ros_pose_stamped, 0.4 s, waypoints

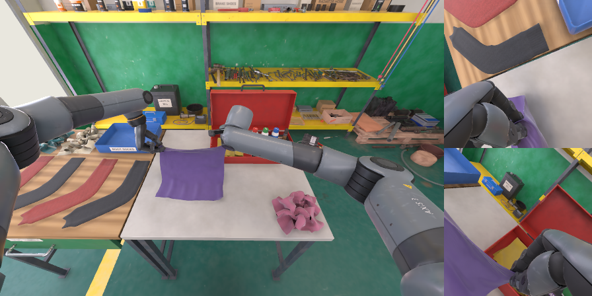R 668 -15 991, 0 0 -100, 98 21 0, 0, tips 17 45 123, 24 53 126, 6 42 122, -14 43 56. L 659 258 986, 6 -74 -67, 41 -60 69, 0, tips 19 -46 123, 24 -55 126, 6 -40 120, -14 -43 57. Base. Head 0 42. Camera 134 0 1461, 74 0 -67, 0 -100 0
right_pose: {position: {x: 0.6677, y: -0.0149, z: 0.9912}, orientation: {x: 0.629, y: 0.777, z: -0.002, w: 0.001}}
right_gripper: {position: 0.0000}
right_thumb: {thumb_x: 0.0168, thumb_y: 0.0450, thumb_z: 0.1227}
right_index: {index_x: 0.0240, index_y: 0.0531, index_z: 0.1257}
right_middle: {middle_x: 0.0056, middle_y: 0.0422, middle_z: 0.1217}
right_ring: {ring_x: -0.0136, ring_y: 0.0433, ring_z: 0.0561}
left_pose: {position: {x: 0.6591, y: 0.2583, z: 0.9855}, orientation: {x: 0.892, y: 0.201, z: -0.058, w: 0.401}}
left_gripper: {position: 0.0000}
left_thumb: {thumb_x: 0.0187, thumb_y: -0.0455, thumb_z: 0.1228}
left_index: {index_x: 0.0242, index_y: -0.0553, index_z: 0.1263}
left_middle: {middle_x: 0.0056, middle_y: -0.0398, middle_z: 0.1203}
left_ring: {ring_x: -0.0135, ring_y: -0.0425, ring_z: 0.0566}
base: {forward: 0.0000, left: 0.0000, turn_left: 0.000}
head: {pan: 0.001, tilt: 0.734}

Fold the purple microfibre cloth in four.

right_pose: {position: {x: 0.6873, y: -0.0156, z: 0.9646}, orientation: {x: 0.643, y: 0.766, z: -0.001, w: 0.001}}
right_thumb: {thumb_x: 0.0219, thumb_y: 0.0765, thumb_z: 0.1048}
right_index: {index_x: 0.0219, index_y: 0.0295, index_z: 0.1146}
right_middle: {middle_x: 0.0056, middle_y: 0.0312, middle_z: 0.1140}
right_ring: {ring_x: -0.0134, ring_y: 0.0434, ring_z: 0.0561}
left_pose: {position: {x: 0.6797, y: 0.2596, z: 0.9586}, orientation: {x: 0.892, y: 0.194, z: -0.036, w: 0.406}}
left_thumb: {thumb_x: 0.0219, thumb_y: -0.0775, thumb_z: 0.1046}
left_index: {index_x: 0.0220, index_y: -0.0298, index_z: 0.1146}
left_middle: {middle_x: 0.0056, middle_y: -0.0309, middle_z: 0.1140}
left_ring: {ring_x: -0.0134, ring_y: -0.0421, ring_z: 0.0569}
base: {forward: -0.0001, left: 0.0000, turn_left: 0.000}
head: {pan: -0.001, tilt: 0.734}
